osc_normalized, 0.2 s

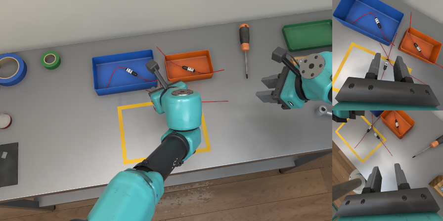R 695 -263 190, 35 50 -79, 82 -58 -1, 34. L 773 0 114, 61 16 -77, 26 -97 0, 34. Camera 422 49 910, 34 -6 -94, -17 -99 0

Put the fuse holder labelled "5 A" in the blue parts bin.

[0.000, 0.000, 0.000, 0.000, 0.000, 0.000, 0.29, -0.063, -0.042, -0.163, 0.002, -0.008, -0.142, 0.29]
